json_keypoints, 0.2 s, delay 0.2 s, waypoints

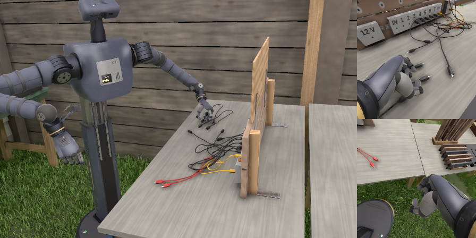R 387 -328 192, -26 33 -91, 95 -8 -30, 13, tips 18 27 106, 17 67 108, 6 43 74, -10 40 66, -21 39 60. L 193 540 31, 8 -50 -86, -98 -20 2, 13, tips 17 -27 106, 17 -67 107, 6 -43 74, -10 -41 66, -21 -39 60. Base. Camera 1544 -774 828, -71 59 -38, 65 75 -5
{"right": {"points": [418.1, -368.2, 300.3, 370.7, -326.7, 196.7, 402.4, -329.4, 186.5], "thumb": [17.7, 26.9, 106.2], "index": [17.2, 67.4, 107.7], "middle": [6.0, 43.3, 74.2], "ring": [-10.1, 40.3, 65.7], "little": [-21.5, 39.2, 59.7]}, "left": {"points": [182.8, 600.1, 134.9, 176.6, 537.1, 31.6, 208.9, 543.8, 30.9], "thumb": [17.3, -27.2, 106.4], "index": [17.3, -67.2, 107.3], "middle": [6.0, -43.3, 73.8], "ring": [-9.6, -40.7, 65.9], "little": [-21.5, -38.9, 59.5]}, "base": [0.0, 0.0, 0.000]}

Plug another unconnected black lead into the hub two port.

{"right": {"points": [418.0, -368.0, 300.7, 370.7, -326.8, 197.1, 402.2, -329.4, 187.0], "thumb": [17.5, 27.1, 106.1], "index": [17.1, 68.1, 107.6], "middle": [5.7, 43.7, 74.4], "ring": [-10.2, 40.6, 65.9], "little": [-21.2, 39.3, 59.7]}, "left": {"points": [184.8, 583.4, 107.3, 178.3, 520.6, 3.9, 210.9, 527.3, 3.2], "thumb": [17.4, -27.2, 106.4], "index": [17.2, -66.9, 107.3], "middle": [5.8, -43.3, 73.0], "ring": [-9.6, -40.8, 66.0], "little": [-21.0, -38.8, 59.6]}}
